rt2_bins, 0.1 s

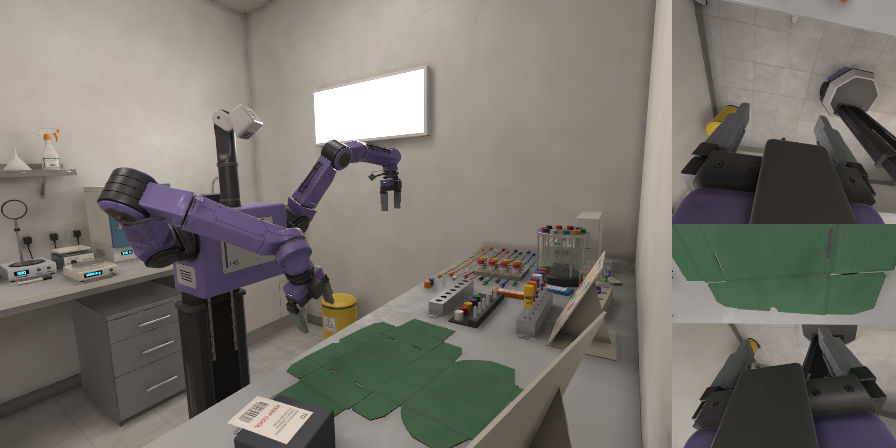R 440 -42 911, -10 44 -89, -5 -90 -44, 94. L 219 695 1097, 0 0 -100, 0 -100 0, 94. Base. Camera 1050 -680 1262, -63 76 -14, 77 64 -4

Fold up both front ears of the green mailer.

0 131 115 126 115 124 126 0 128 128 128 128 128 128 0 128 128 128
